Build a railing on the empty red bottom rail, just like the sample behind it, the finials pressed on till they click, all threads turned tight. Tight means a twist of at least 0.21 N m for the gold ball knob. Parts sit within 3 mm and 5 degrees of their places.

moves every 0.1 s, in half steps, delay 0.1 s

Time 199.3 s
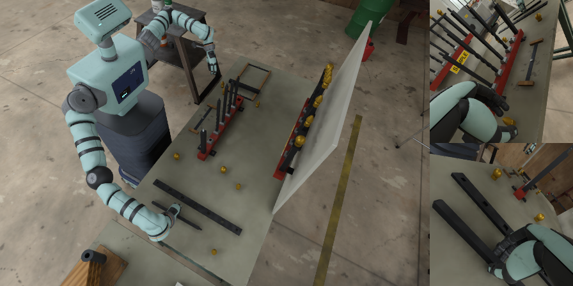C557 R465749316500600500546500589007t513530604i520549605m505549605e398696335 L501717515501600500456500590024t513479604i520443605m505442605e436674583

hold
Rt503519493
hold
hold
hold
Rt502519492
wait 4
R498488501
R498478501
R494460506499500498500
R487442514497500495500
R478424526494500489500
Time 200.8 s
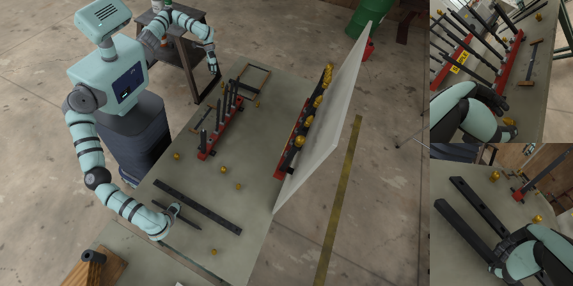C557 R464745317500600500546500589007t513530604i520549605m505549605e396695334 L501717515501600500456500590024t513479604i520443605m505442605e435674583

R467416536491498484500
R460412544490498482500
R457410551489500481500
R465416558490498478500
R478424564490498478500
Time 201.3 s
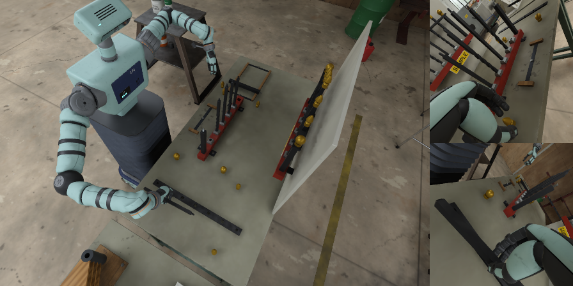C557 R457723326515598490546502589007t513530604i520549605m505549605e373689327 L501717515501600500456500590024t513479604i520443605m505442605e435674583

R498434572488498474500
R515444578486498474500
R527450588485498472500
R534454591484498470500
R536456592483498468500
